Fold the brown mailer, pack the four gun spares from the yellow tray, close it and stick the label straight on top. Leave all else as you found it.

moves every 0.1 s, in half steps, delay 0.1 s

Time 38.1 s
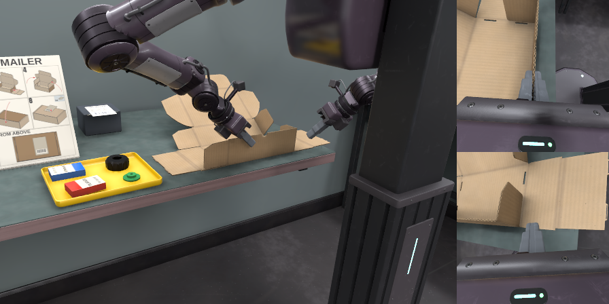C522 R569600543440574531569529566000e669500534 L522597515560571538553501415003e450519426

R516544493534508509500e476584481
R504534498521504508500
R499514497
R499502497502500501500
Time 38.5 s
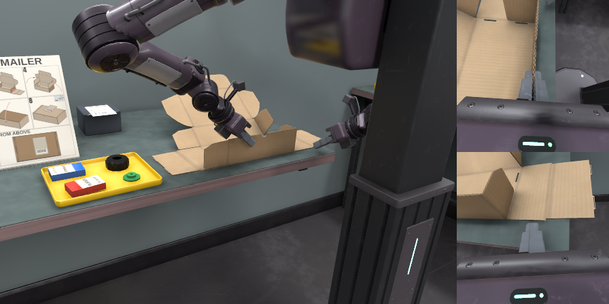C522 R574607541438560550571516568000e666514530 L522597515560571538553501415003e450519427

hold
L501498498
R497500501 L499470502
R495500504 L497436505
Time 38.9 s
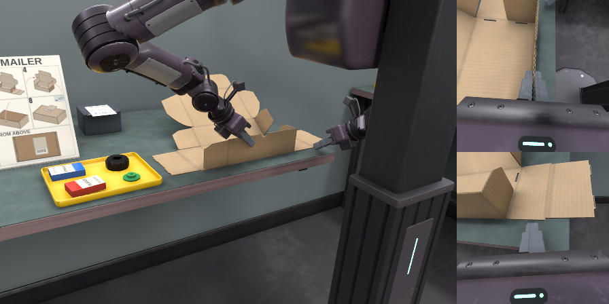C522 R574607541438560551571516568000e666515530 L522597515560571538553501415003e450519427

R488498516 L496446502
R479498532 L500478500
R472498539
R472498539 L501500498
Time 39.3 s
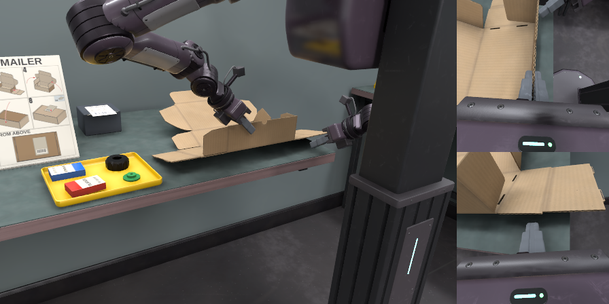C522 R571607545438559551571516568000e665515531 L521588516560571538553501415003e448516426

R483494525497496501500 L502514497
R497488510493492503500 L504532493
R503484502492492505500 L504544489e506512510
R503482502492492505500 L504546489e505512515
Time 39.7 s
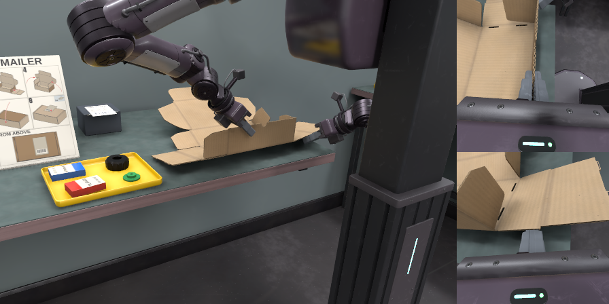C522 R567606551436560548569518570000e664513533 L521591517559570539554501416003e449517426

R492476498490488506500 L502534489
R480470490483482509500
R471468490479480511500 L501508491
R468472491478480510500
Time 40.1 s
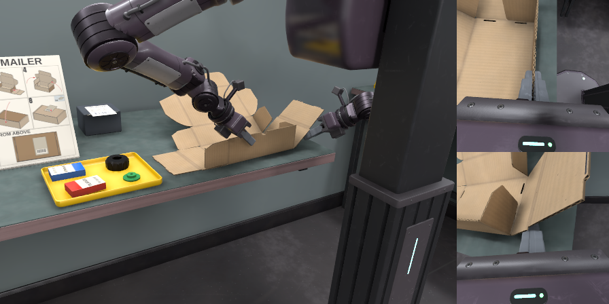C522 R566602550429561535561528574000e667506534 L522597516560569540554502416003e449519426

R468476491477482507500
R470478492478484506500
R502492492490498497500
R541504494507514488510
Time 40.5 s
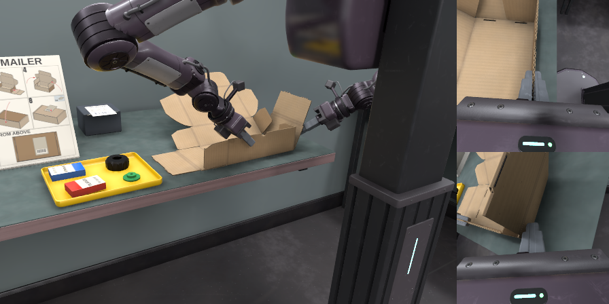C522 R560598548423562515549543575000e667502535 L521597516559571539554501416003e449519426

R564502475514516485506
R566492456514510485526
R539474462515492479500
R500456484517472471540
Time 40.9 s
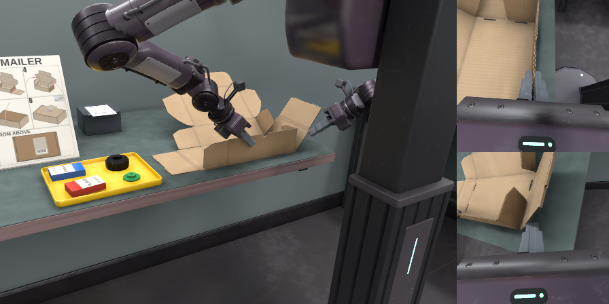C522 R571598543432568527560532573002e672497532 L522597515560571537552501415003e449519427

R477450500519460465538
R470450508517458464540
R467454516514458464540
R464458521514456464540
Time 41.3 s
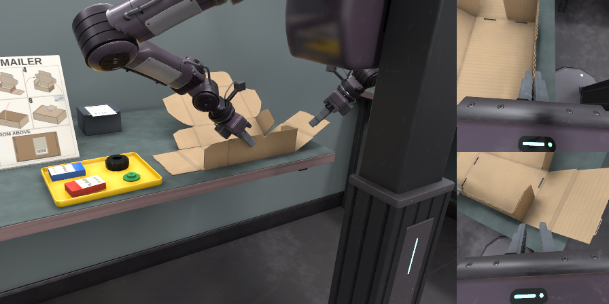C522 R568588542444580520544508590029e673491532 L522598515560571537553500415003e449519427

R459466529513454466535e437540563
R451476539510454468532
R442486551506452471500
R434496561500450472500
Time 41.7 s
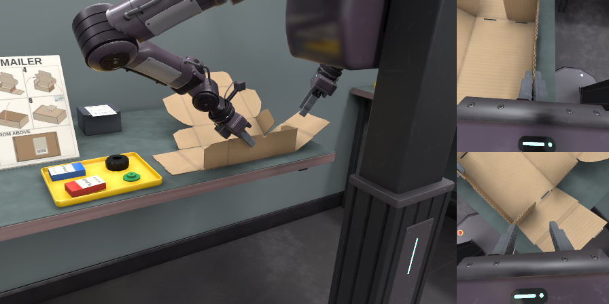C522 R560581549459591512511492599063e661498543 L522598515560571537553500415003e449519427

R431502566498448476500
R429504565498448476500
R429506565496448475500e354480550
R430504563497450477500e348452540
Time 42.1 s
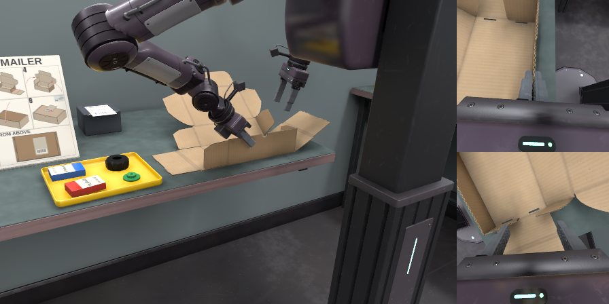C522 R545581563476597498470494595080e634504557 L522598515560571537552500415003e449519427

R455498545499468486500e394456521
R485498517501488494500
hold
R505498499502502501500
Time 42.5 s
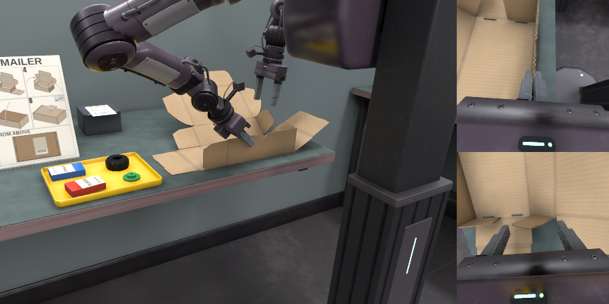C522 R534582573489599492446501584080e612496563 L521598515560571537552500415003e449519427

hold
R501500498
R501512498
R505546496
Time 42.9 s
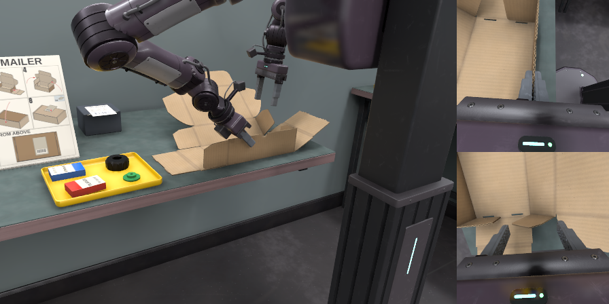C522 R535582573488599493447500585080e613496563 L522598515560571537553501415003e449519427

R510564487
R519538472
R526504460
R530492453
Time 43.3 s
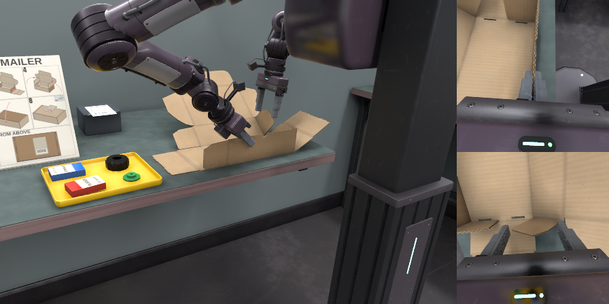C522 R536591570488599492447500585080e614501561 L521598515560571537553500415003e449519427

R531496451
R531504451
R529512455
R525520462
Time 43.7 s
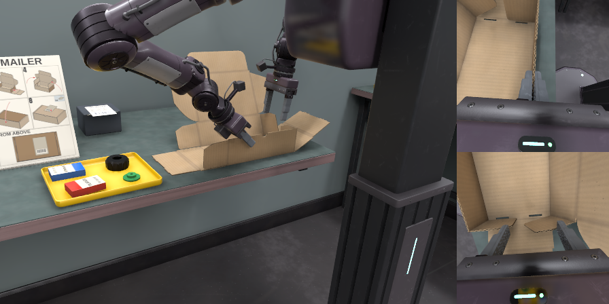C522 R543590560487599494447499585080e622502561 L522598515560571537553501415003e449519427

R519522472
R512518484497502498490
hold
hold
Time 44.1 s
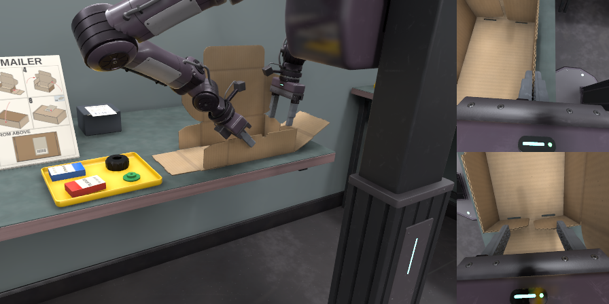C522 R546592555487599494448499585079e625503560 L522598515559571538553501415003e449519427

hold
R505512496
hold
R504512498
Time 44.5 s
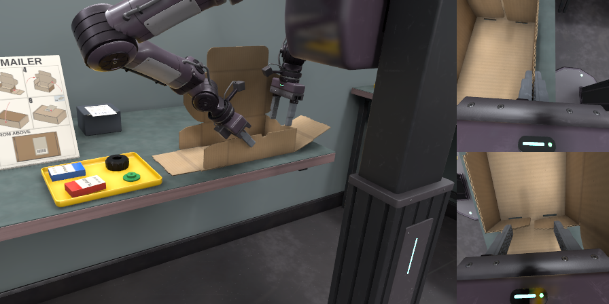C522 R546592554488599493448500585070e625503560 L522598515560571537553500415003e449519427

R504516498
R504520498
hold
hold
L500500500
